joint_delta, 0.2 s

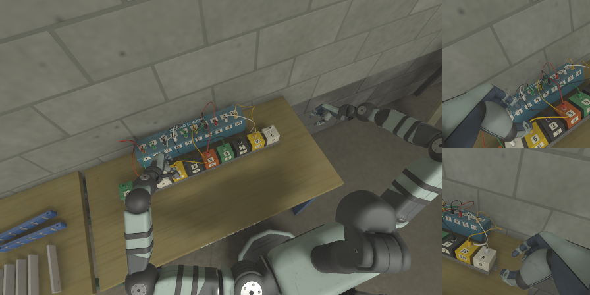R joints 166 32 -20 109 -21 -20 -3, 511 -304 1066, 7 57 -82, 99 -13 -1, 16, tips 13 20 104, 12 59 105, 6 37 63, -8 34 55. L joints 115 70 96 96 70 -9 -49, 537 312 1112, 10 -42 -90, -99 -2 -10, 16, tips 13 -20 104, 13 -59 105, 5 -36 62, -8 -34 55. Torso joints 700. Base. Camera 119 223 1915, 45 -12 -89, -37 -93 -6

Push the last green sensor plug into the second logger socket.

R499500500500500500500501t500500500i500500500m500500500r500500500 L474548506557474483594499t500500500i500500500m500500500r500499500 B500500500
